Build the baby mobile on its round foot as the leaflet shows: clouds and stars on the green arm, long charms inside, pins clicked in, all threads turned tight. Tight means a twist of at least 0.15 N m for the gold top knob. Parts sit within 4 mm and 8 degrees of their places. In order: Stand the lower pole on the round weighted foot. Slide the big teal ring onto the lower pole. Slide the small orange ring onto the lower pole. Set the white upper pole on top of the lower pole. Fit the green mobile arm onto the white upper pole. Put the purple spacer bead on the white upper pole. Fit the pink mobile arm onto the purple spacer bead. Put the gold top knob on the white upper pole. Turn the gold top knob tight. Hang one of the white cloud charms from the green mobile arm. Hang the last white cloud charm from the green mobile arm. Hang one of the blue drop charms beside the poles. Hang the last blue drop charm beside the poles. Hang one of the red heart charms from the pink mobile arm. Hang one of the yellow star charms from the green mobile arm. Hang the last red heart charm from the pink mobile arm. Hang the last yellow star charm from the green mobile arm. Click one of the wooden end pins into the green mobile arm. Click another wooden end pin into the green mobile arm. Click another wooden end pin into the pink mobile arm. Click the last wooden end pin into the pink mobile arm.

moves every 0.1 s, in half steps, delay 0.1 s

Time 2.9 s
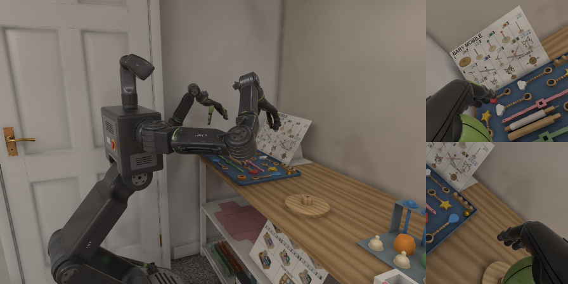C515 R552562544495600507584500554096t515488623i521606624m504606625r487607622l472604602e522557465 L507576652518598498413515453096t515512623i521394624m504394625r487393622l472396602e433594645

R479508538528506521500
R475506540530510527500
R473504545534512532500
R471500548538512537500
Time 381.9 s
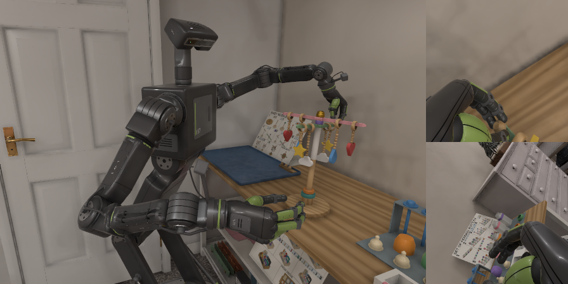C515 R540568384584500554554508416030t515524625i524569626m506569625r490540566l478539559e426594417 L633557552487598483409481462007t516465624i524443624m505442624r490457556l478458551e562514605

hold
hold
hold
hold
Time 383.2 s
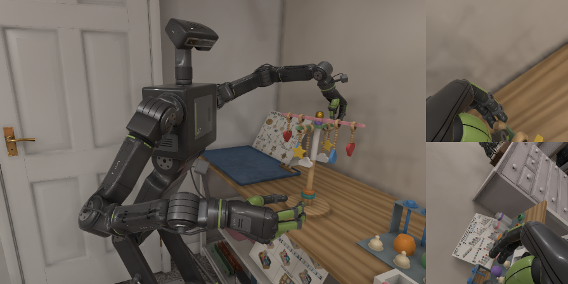C515 R541568384584500554554508416030t515524625i524569626m506569625r490540566l478539559e426594417 L631557551489599493409487461007t516464624i524442625m505441624r490457556l478458551e562511602

L479480485512500491500t501483494i499506498m501510496
L480482488508500493500
L483484489507500495500
L486484491507500495500t500483494
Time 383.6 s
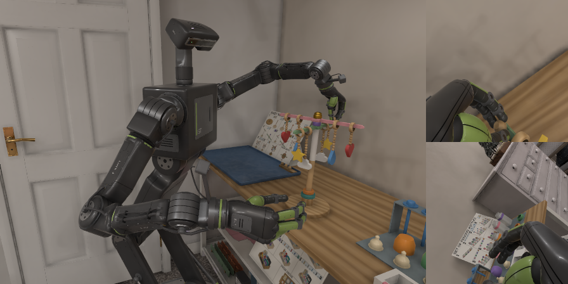C515 R541568384584500554554508416030t515524625i524569626m506569625r490540566l478539559e426594417 L628553548495600502409496460008t517465624i524442625m506441625r490457556l478458551e562508600

L487486490504500494500
L491490495
hold
Lt500481493
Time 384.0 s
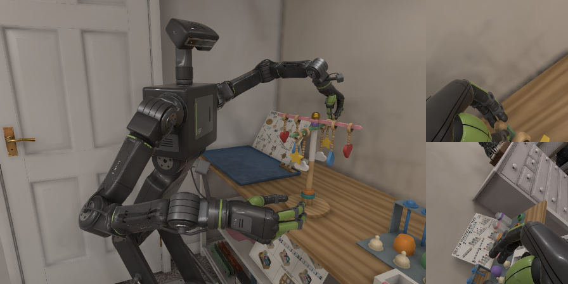C515 R541568384584500554554508416030t515524625i524569626m506569625r490540566l478539559e426594417 L626551546498600505409501459008t517465624i524442625m506441625r490457556l478458551e562506599

Lt500479492i498508497m499512495
Lt501477491i498509497m499513494
Lt501476490i497510496m500514493
hold
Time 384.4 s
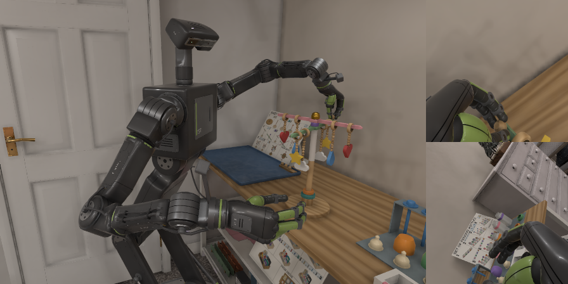C515 R541568384584500554554508416030t515524625i524569626m506569625r490540566l478539559e426594417 L626551546498600505409500459008t517464624i524442625m505442625r490457556l478458551e562506599

hold
hold
hold
L499498503t500479492i498508497m498512494
Lt500491497i499503499m499505498
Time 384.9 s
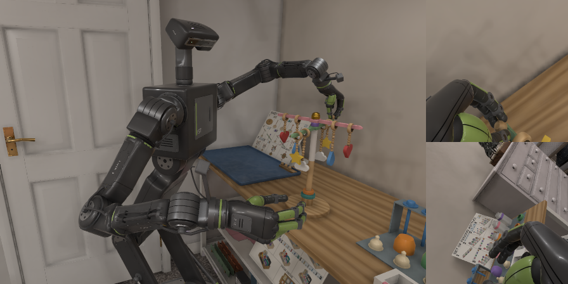C515 R541568384584500554554508416030t515524625i524569626m506569625r490540566l478539559e426594417 L626551546498600505409500459008t518465624i524442625m507442625r490457556l478458551e562506599

Lt500501500i500499500m501499500
Lt500503500i500497500m501497500
Lt500504500i500496500m501495500
Lt498506500i500493500m500493500r500501504l501502502
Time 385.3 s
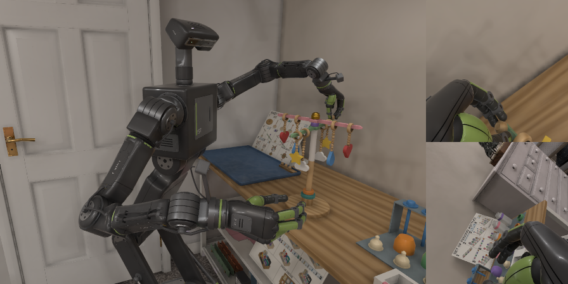C515 R541568384584500554554508416030t515524625i524569626m506569625r490540566l478539559e426594417 L626551546498600505409500459014t518468625i524439625m507439625r490457556l478458551e562506599

Li500495500l500501503
Lt498503500i500498500m499498500r500502507l501502506
Lr500500504
L499498503r500499503l500500503
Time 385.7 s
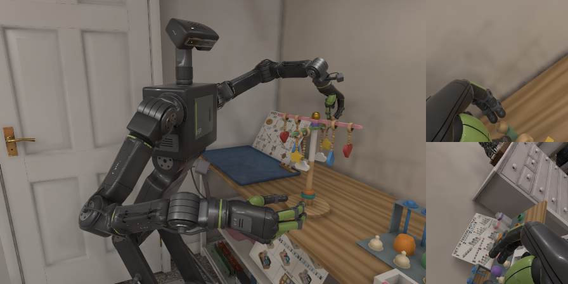C515 R541568384584500554554508416030t515524625i524569626m506569625r490540566l478539559e426594417 L626551546498600505409500459024t516473625i524434625m506433625r490459562l478460556e562506599

Lr500500502l500500502
L500498504
L500496504
Lr500501501l501500501
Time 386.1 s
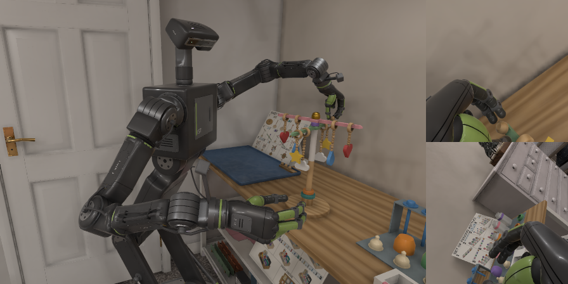C515 R541568384584500554554508416030t515524625i524569626m506569625r490540566l478539559e426594417 L626551547498600505409500459024t516473624i524434625m506434625r490459564l478461559e562507599

L499498503
L499498503r500501501
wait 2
L498494501t499509500i500490500m500490500
L497492499t499516500i500483500m500484500
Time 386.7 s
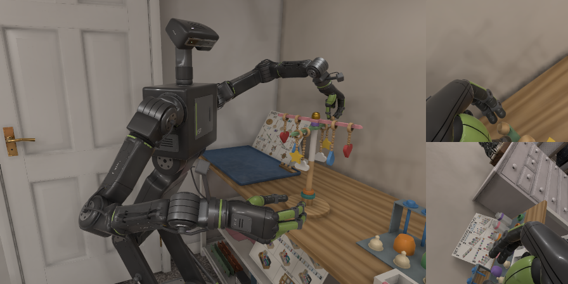C515 R541568384584500554554508416030t515524625i524569626m506569625r490540566l478539559e426594417 L627550547498600505409500459025t516473624i524434625m506433625r490460566l479461559e562507599

L498490494t500514500
L497492493i500493500
L497494493
L497498493
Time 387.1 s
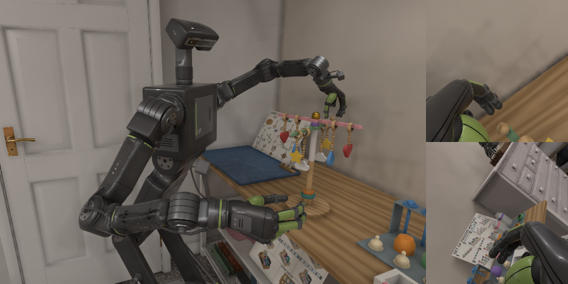C515 R541568384584500554554508416030t515524625i524569626m506569625r490540566l478539559e426594417 L627549545498600505409500459055t515488625i524418625m506418625r490460566l479461559e563506598

L497498493
L497498493
L497498493
L497498493
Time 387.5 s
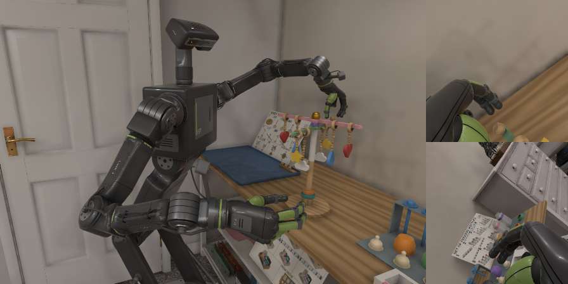C515 R541568384584500554554508416030t515524625i524569626m506569625r490540566l478539559e426594417 L626549543498600505409500459056t515489625i524418625m506418625r490460566l479461559e563506597

L497498493
L496498495
L497498497
hold
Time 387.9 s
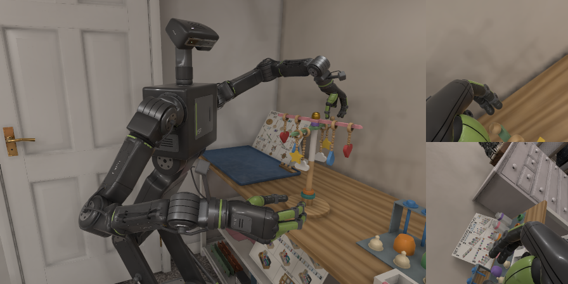C515 R541568384584500554554508416030t515524625i524569626m506569625r490540566l478539559e426594417 L626549542498600505409500459056t515489625i524418625m506418625r490460566l479461559e564505596

hold
hold
L497506503
L498514505
L500516506
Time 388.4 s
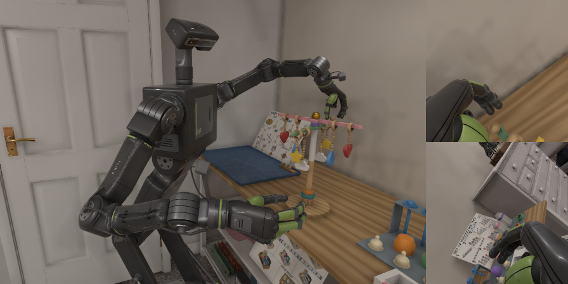C515 R541568384584500554554508416030t515524625i524569626m506569625r490540566l478539559e426594417 L626550542498600505409500459056t515489625i524418625m506418625r490460566l479461559e564505596

L503512507e498498501
L506504509e498496501
L506500509
L506498509
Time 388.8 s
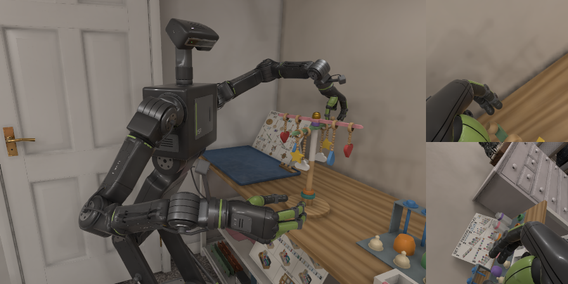C515 R541568384584500554554508416030t515524625i524569626m506569625r490540566l478539559e426594417 L627552543498600505409500459056t515489625i524418625m506418625r490460566l479461559e564506596

L506498509
L506498509
L503500507
hold
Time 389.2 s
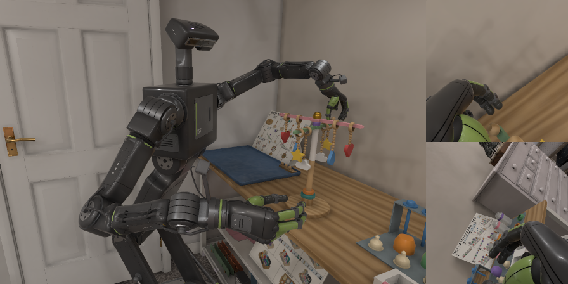C515 R541568384584500554554508416030t515524625i524569626m506569625r490540566l478539559e426594417 L629553545498600505409500459056t515489625i524418625m506418625r490460566l479461559e564506597

L499498503
hold
hold
hold
L495494498
